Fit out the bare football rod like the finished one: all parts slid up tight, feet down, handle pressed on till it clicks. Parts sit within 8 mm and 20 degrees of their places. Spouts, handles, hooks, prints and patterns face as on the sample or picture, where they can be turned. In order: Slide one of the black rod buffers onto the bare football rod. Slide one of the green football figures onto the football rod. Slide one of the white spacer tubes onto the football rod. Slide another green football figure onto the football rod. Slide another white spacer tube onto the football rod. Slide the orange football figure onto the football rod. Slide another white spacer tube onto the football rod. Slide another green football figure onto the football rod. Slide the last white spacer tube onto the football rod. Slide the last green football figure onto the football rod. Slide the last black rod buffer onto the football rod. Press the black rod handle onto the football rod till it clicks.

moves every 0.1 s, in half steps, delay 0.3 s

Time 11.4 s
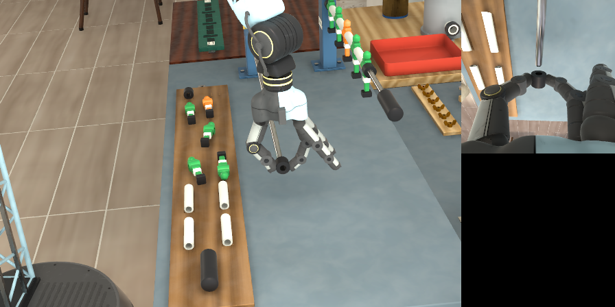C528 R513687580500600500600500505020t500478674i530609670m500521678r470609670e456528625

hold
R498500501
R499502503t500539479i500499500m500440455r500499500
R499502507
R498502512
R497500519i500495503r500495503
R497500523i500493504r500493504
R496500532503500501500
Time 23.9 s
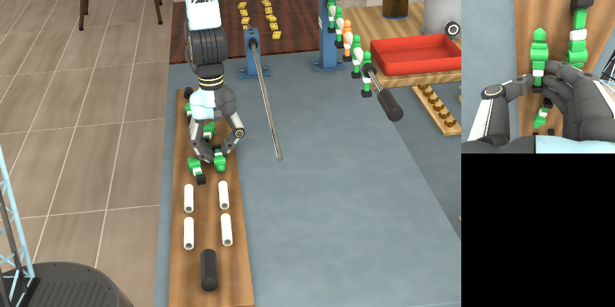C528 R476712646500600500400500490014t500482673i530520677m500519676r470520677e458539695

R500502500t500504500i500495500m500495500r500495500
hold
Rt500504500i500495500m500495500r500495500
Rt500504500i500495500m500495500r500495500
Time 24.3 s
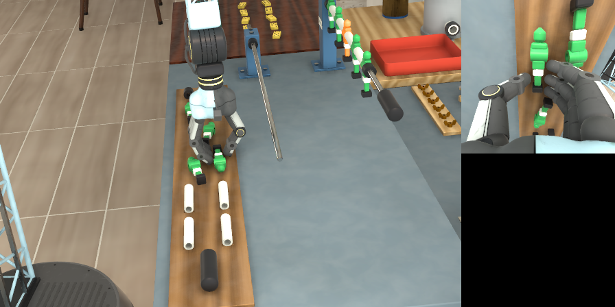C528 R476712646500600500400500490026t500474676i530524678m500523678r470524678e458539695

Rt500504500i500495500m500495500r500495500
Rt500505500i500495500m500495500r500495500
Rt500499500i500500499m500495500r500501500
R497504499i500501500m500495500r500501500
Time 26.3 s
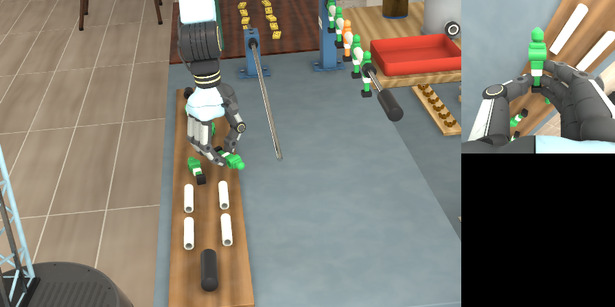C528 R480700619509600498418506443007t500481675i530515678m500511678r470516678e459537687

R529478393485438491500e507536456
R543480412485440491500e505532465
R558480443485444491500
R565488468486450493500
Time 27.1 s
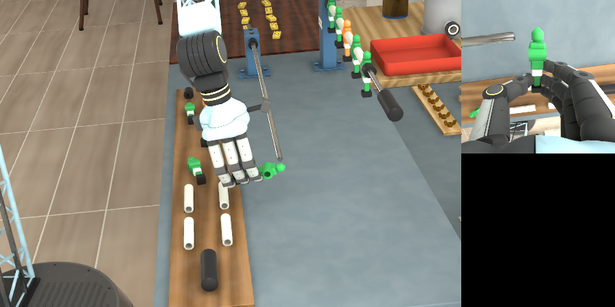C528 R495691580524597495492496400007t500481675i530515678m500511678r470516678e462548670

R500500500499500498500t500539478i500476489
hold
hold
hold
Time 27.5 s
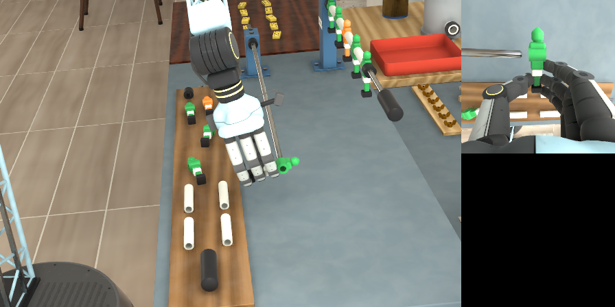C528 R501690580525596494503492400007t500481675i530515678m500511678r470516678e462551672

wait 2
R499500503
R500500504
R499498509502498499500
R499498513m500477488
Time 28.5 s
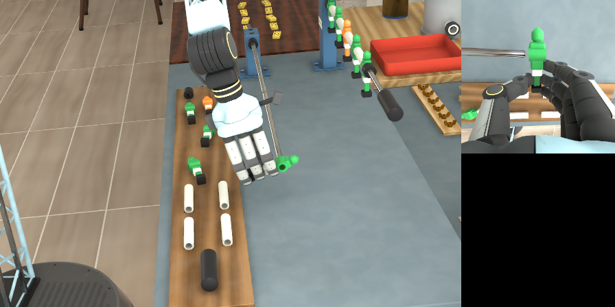C528 R500690581527596494504493400007t500481675i530515678m500511678r470516678e462550673

R497500540t500538478i500474487r500476489e495500535
R498500542498496501500
R497500538
R497500529
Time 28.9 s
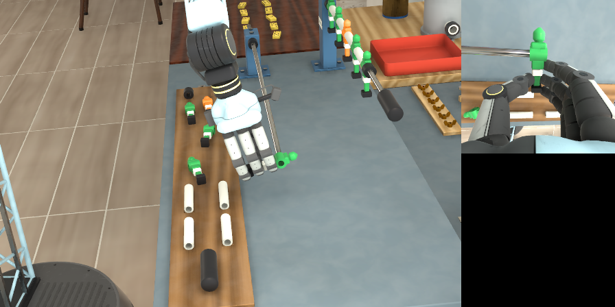C528 R500690587527596494506492400007t500482675i530516678m500512678r470515678e461549677

R500500520
hold
hold
hold
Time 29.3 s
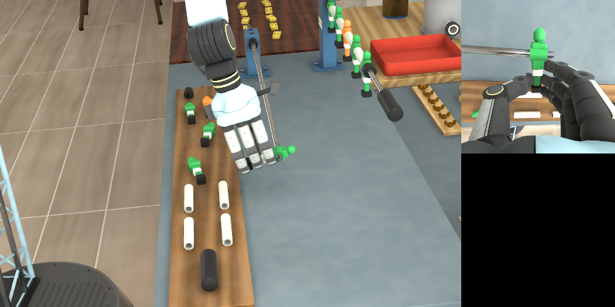C528 R500690594527596494506492401007t500482675i530516678m500512678r470515678e460548683

R499500503t500529485i500480491m500482491r500482492
R497496503t500510496i500493498m500494498r500493498
R493490503t500499500i500501500m500501500r500501500
R486482504
R473476507r500501500
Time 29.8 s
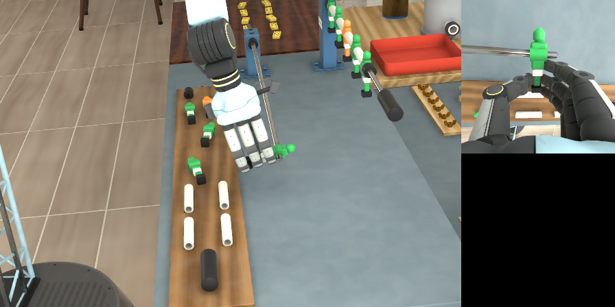C528 R500690595527596494507492401007t500481675i530516678m500512678r470515678e460548684

R461474514t500500499i500499499m500500499r500501500e495480519
R445490525t500498500i500500499m500501499r500503500e496492532
R440512532t500494500i500507499m500503498r500508500e492506534
R459542530t500489501i500510500m500507497r500511500e497528519
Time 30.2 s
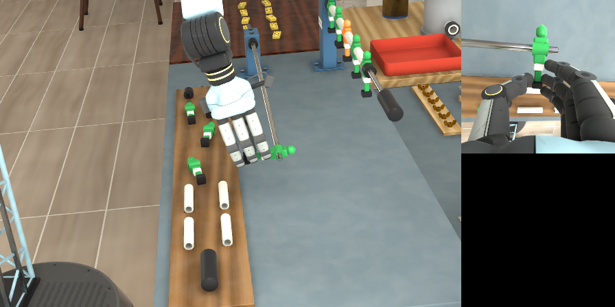C528 R496686596527596494507492401016t500478675i530520679m500517679r470516678e460545685

R483566516i500509500e499550503
R509578505t500495500m500507500r500506500e502560488
R533570501t500499500e502556480
R545556503e501546482
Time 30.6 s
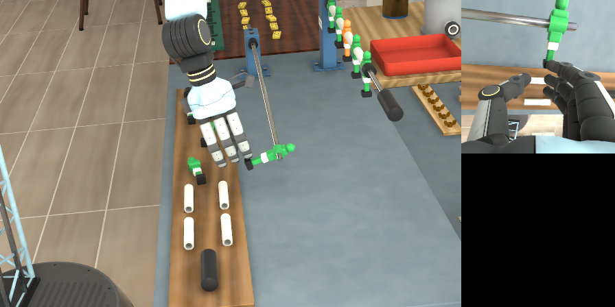C528 R486691602527596494507492401029t500472675i530525678m500524678r470524678e459545691

R550538505e501530487
R538522503e501516491
R524508501e500506496
R511500500
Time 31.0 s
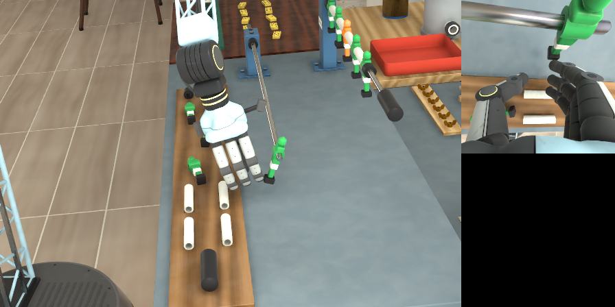C528 R493705602526596494507492401036t500469676i530529678m500529678r470528678e459557688

hold
hold
hold
R496498500499492503500i500500499
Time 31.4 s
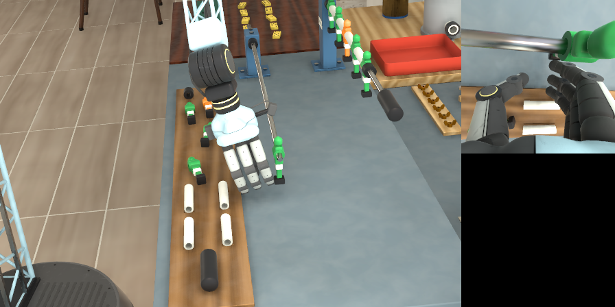C528 R498707603526596494507492401036t500469676i530529678m500529678r470528678e459559687

R491494499497482503500
R482490499494468507500
R473486498491456510500e492514527
R467482499490444513500e490518532
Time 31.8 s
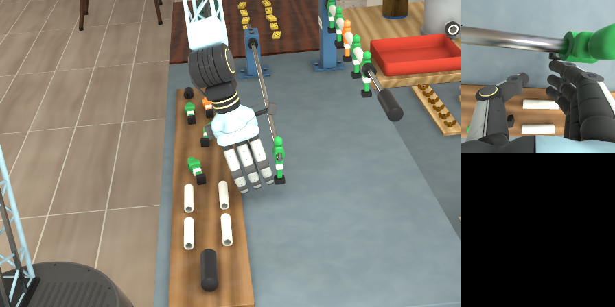C528 R498706603526597494512491401036t500469676i530529678m500529678r470528678e459559687

R463480500488438514500e489516535
R462478498491434515500e489516531
R462480498491432515500e489520526
R463482494493432514500e490522522
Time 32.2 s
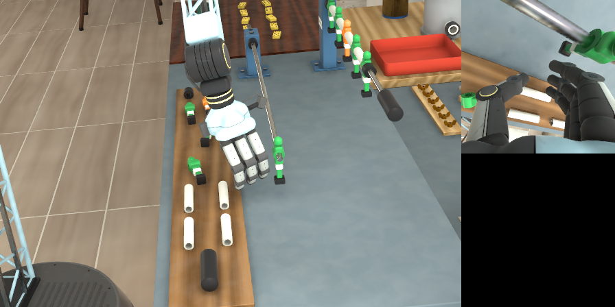C528 R492703602520598496545487412036t500469676i530529677m500529678r470528678e458562692

R466486491495432513500e491526515
R471496484497432514500e494534500
R479506481497432514500e496536491
R491514478498438512500e497538484
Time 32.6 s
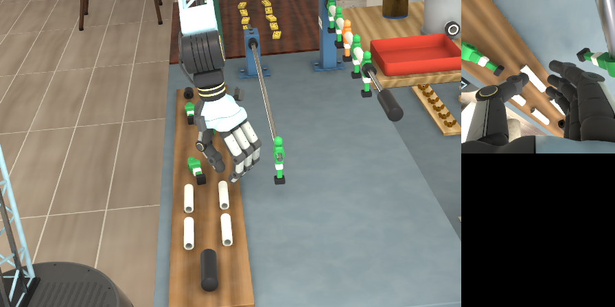C528 R484699602511599497583489446036t500469676i530529677m500529678r470528678e455566698

R497516477499448509500e497538482
R502514484500464506500e497530484
R502510488502478504500
R502506495501490502500
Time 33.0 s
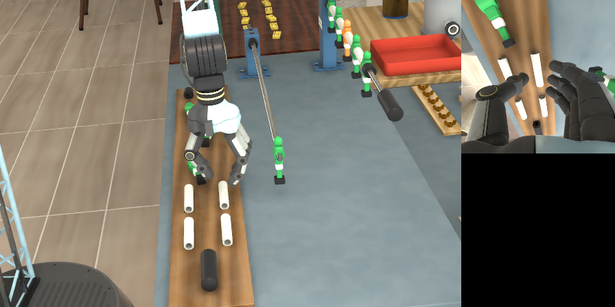C528 R480701598503600499599497490036t500469676i530529677m500529678r470528678e454573697

hold
hold
R498500501500500500500
hold
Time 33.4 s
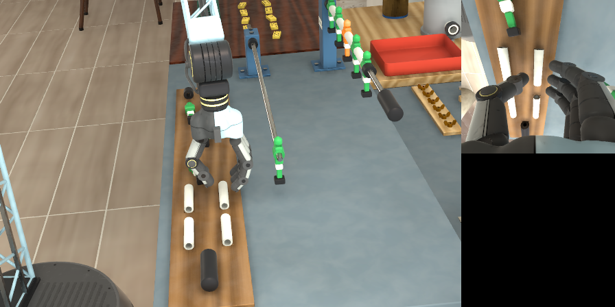C528 R480702596500600500600500505036t500469676i530529677m500529678r470528678e454577694

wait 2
R500508500t500503500i500498500m500497500r500497500
R500520500t500504500i500496500m500495500r500495500
R498534501t500504500
R498542501t500504500i500496500m500496500e493530494
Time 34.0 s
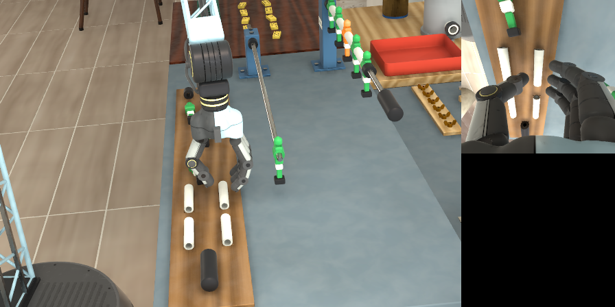C528 R480703596500600500600500505036t500469676i530529677m500529678r470528678e454577694

R500536500i500500501m500499500
R500522500t500511496i500495499m500494498r500494498
R502508499t500501500i500499500m500499500r500499500
Rt500505498i500497499m500497499r500497499
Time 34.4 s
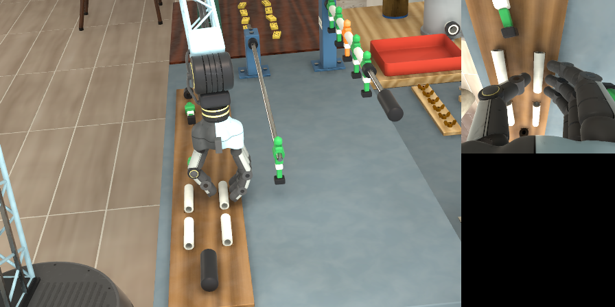C528 R480710596500600500600500505027t500474675i530524677m500524678r470524678e453581692

Rt500496502i500501501m500502501r500502501
hold
Rt500498502i500500501m500500501r500500501
Rt500503501i500496500m500496500r500496500
R500502500i500495500
Rt500505500i500495500m500495500r500495500
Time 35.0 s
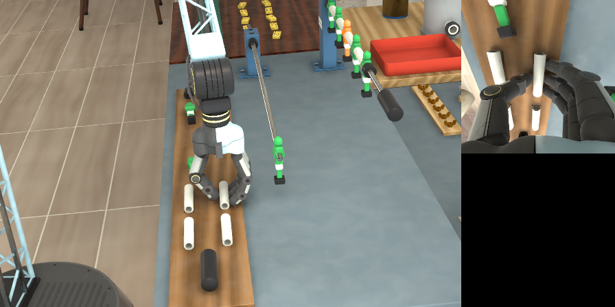C528 R480712596500600500600500505023t500476675i530523678m500522678r470522678e453583692

Rt500505500i500495500m500496500r500495500
Rt500501500i500495500m500501500r500501500
Rt500509496i500496498m500497498r500496498
Rt500525488i500488495m500488495r500488495
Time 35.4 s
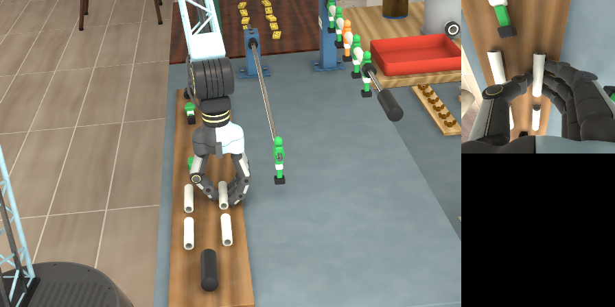C528 R480712596500600500600500505017t500478676i530519678m500519678r470518678e453583692

R500502500t500539478i500480491m500479492r500478491
R499496498t500541475i500478490m500477491r500476490
R500486494t500539476i500477490
R504470479m500477490
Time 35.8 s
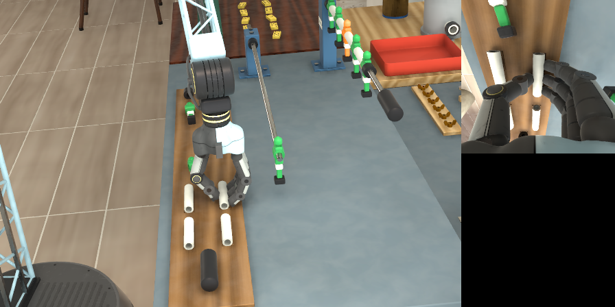C528 R480712596500600500600500505014t500481675i530517678m500518677r470518678e453583692

R510456463t500538477e511484476
R518444440r500476489e515482459
R525436426e519474447
R540434420e520470435
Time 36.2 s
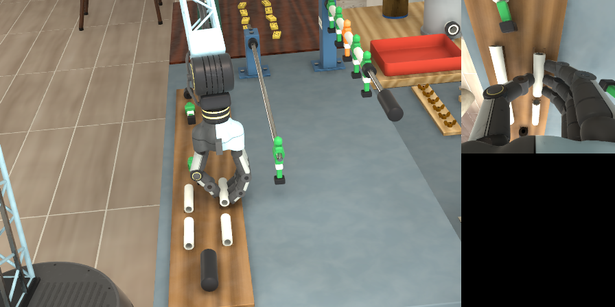C528 R480708593500600500600500505012t500482674i530518678m500518678r470518678e454581691

R556440427e517478432
R575454447e512484441
R591464468e509488449
R596474486e504496459
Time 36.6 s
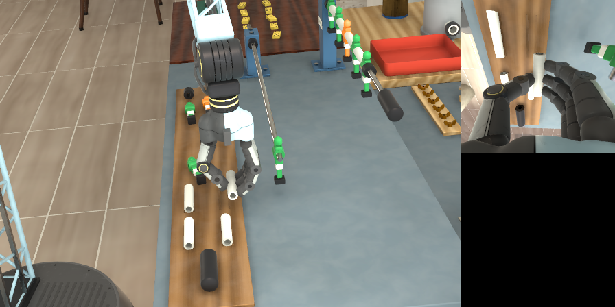C528 R487695578500600500600500505012t500482674i530518678m500518677r470518678e457576680

R588482498
R564490503
R541494504
R519498503
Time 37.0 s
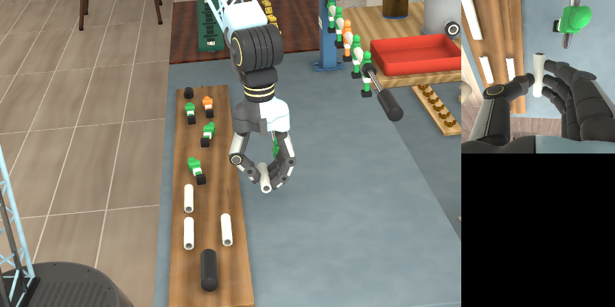C528 R506688572499600500600501505012t500482674i530518678m500518677r470518678e459574668

hold
hold
hold
hold
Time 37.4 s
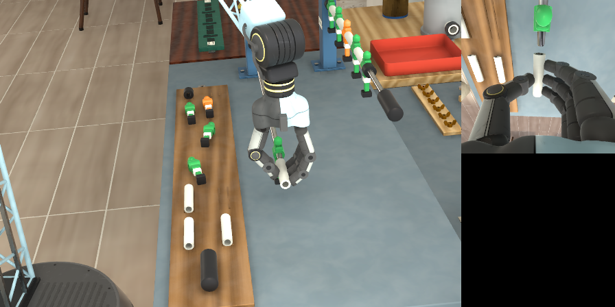C528 R513687572500600500600500505012t500482674i530518678m500518677r470518678e460573664

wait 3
R501500502
R500500506
R500500511
R500500515
R500500520t500537478i500476489r500475489e498504520
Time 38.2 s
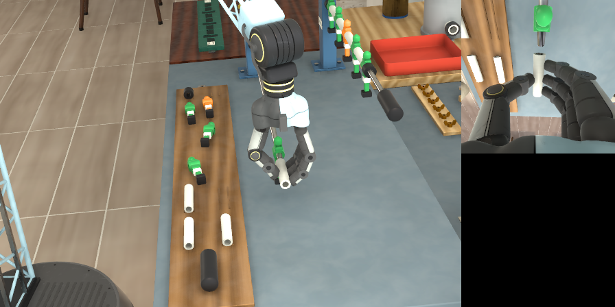C528 R513687572500600500600500505012t500482674i530518678m500518677r470518678e460573665

R497500525e499502524
R497500529e498502527
R499498535
R497500540
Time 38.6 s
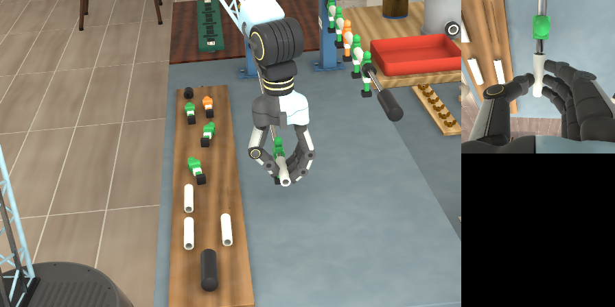C528 R514687575500600500600500505012t500482674i530517678m500518677r470518678e459573668

R496500547
R496500558e495494550
R495500570e491498560
R495500580501500502500e487498568
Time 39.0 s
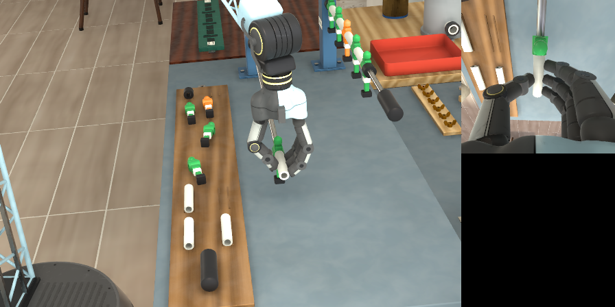C528 R513687582500600500600500505012t500482674i530518678m500518677r470518678e459572674

R496500593e484492576
R494502604e479490585
R492500616e473488591
R493500622e470488593
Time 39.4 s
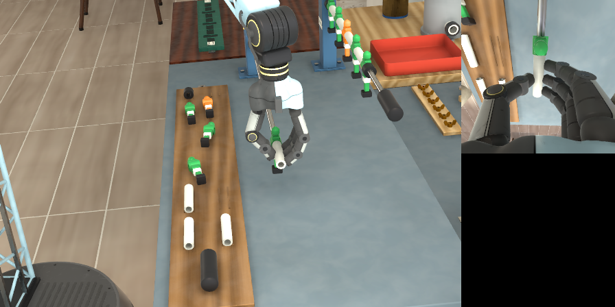C528 R512686595500600500600500505012t500482674i530518678m500518677r470518678e457571686

R492500625e465486593
R492500625e462486590
R492500625e461486584
R492500625e457488583
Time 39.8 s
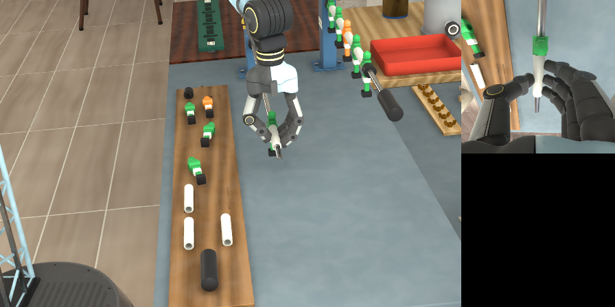C528 R511687617500600500600500505012t500482674i530517678m500518677r470518678e452569705

R493500627e455486580
R493500627e452486577
R492500625e453488570
R494500624t500537479m500476489e452490566
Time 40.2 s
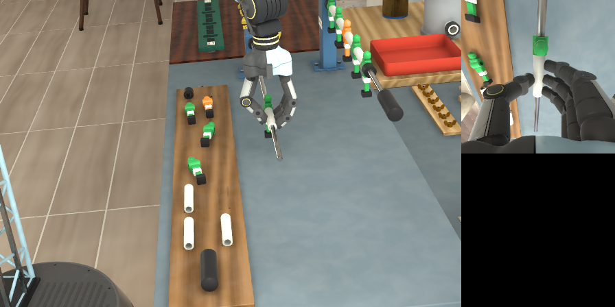C528 R510687642500600500600500505012t500482674i530518678m500518677r470518678e444566723

R493500627e449490565
R493500627e449488560
R493500627e450490556
R493500627e450494551
